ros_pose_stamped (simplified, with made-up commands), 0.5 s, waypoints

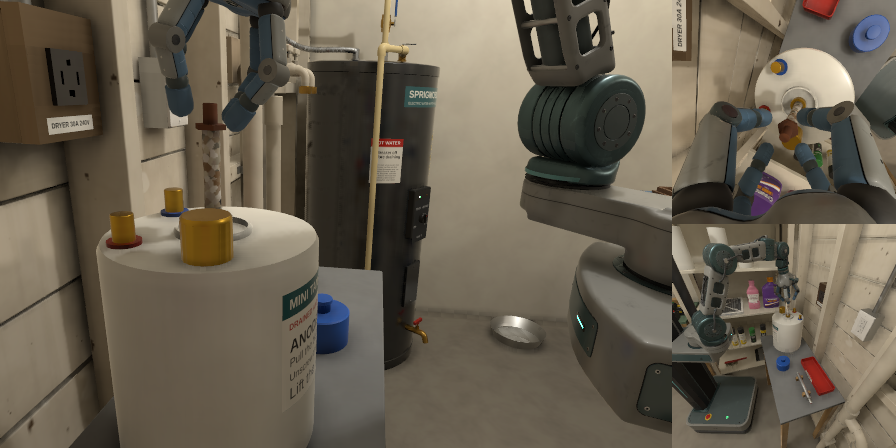R 549 222 380, 20 16 -97, -98 11 -18, 49, tips 0 -34 157, 35 0 157, 0 34 157, -33 0 157. Camera 262 590 399, 36 -89 -29, -92 -38 4
pose: {position: {x: 0.5493, y: 0.2224, z: 0.3805}, orientation: {x: -0.667, y: 0.734, z: -0.007, w: 0.130}}
gripper: {position: 0.0488}
thumb: {thumb_x: 0.0000, thumb_y: -0.0335, thumb_z: 0.1569}
index: {index_x: 0.0351, index_y: 0.0000, index_z: 0.1572}
middle: {middle_x: 0.0000, middle_y: 0.0342, middle_z: 0.1572}
ring: {ring_x: -0.0332, ring_y: 0.0000, ring_z: 0.1571}

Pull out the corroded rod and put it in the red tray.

pose: {position: {x: 0.5439, y: 0.2173, z: 0.3800}, orientation: {x: -0.661, y: 0.727, z: -0.010, w: 0.187}}
gripper: {position: 0.0498}
thumb: {thumb_x: 0.0000, thumb_y: -0.0339, thumb_z: 0.1567}
index: {index_x: 0.0349, index_y: 0.0000, index_z: 0.1573}
middle: {middle_x: 0.0000, middle_y: 0.0351, middle_z: 0.1570}
ring: {ring_x: -0.0343, ring_y: 0.0000, ring_z: 0.1568}
